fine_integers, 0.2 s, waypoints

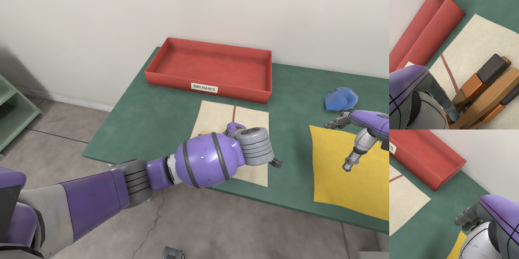R 432 -272 183, 0 0 -100, 99 14 0, 96, tips 15 -12 123, 21 106 124, 4 106 125, -13 107 122. L 451 -19 29, -1 28 -96, -100 -2 1, 7, tips 15 -31 124, 16 -61 126, 7 -45 62, -10 -44 55. Base. Head 15 55. Camera 137 19 548, 55 15 -82, 26 -97 0
43245,-27180,18285,20627,23693,85,9600,1495,-1203,12307,2111,10565,12424,395,10633,12532,-1254,10668,12163,45132,-1936,2922,-20917,20553,3034,686,1481,-3095,12440,1562,-6072,12588,680,-4490,6239,-986,-4361,5529,0,0,0,2610,9612

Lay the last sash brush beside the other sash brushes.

43241,-27183,18282,20628,23692,84,9600,1492,-1200,12307,2113,10562,12425,393,10631,12533,-1256,10666,12164,45132,-1943,2930,-20917,20554,3034,875,1481,-2895,12440,1556,-6088,12548,677,-4496,6237,-985,-4369,5532,5,15,0,2612,9611
